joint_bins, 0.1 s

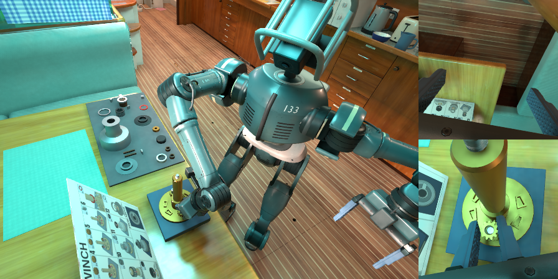R joints 110 -2 -129 83 -71 90 166, 446 -90 101, -4 -57 -82, -100 7 0, 23. L joints 90 100 -64 131 107 -89 4, 317 358 253, 29 -18 -94, 50 86 -1, 110. Torso joints 282. Base. Camera 751 174 772, -62 -39 -68, -60 80 9

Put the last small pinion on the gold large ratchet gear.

127 128 127 127 127 127 128 0 128 128 128 128 128 128 128 255 128 128 128 128
